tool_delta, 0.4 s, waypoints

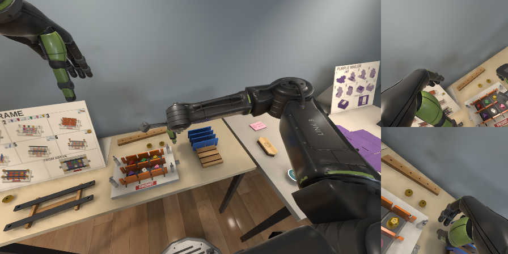R -74 435 396, 2 100 0, -27 0 96, 12, tips 15 33 125, 24 60 125, 6 60 125, -10 40 66, -22 39 59. L -244 126 281, 0 100 0, 29 0 -96, 96, tips 15 12 123, 21 -106 124, 4 -106 125, -13 -107 122, -28 -104 102. Base. Camera 551, 0 68 74, 100 0 0

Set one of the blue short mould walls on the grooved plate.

R376582509501501499501t500500500i500499500m500501500r500500500l500500500 L501500500500500500500 B500500500
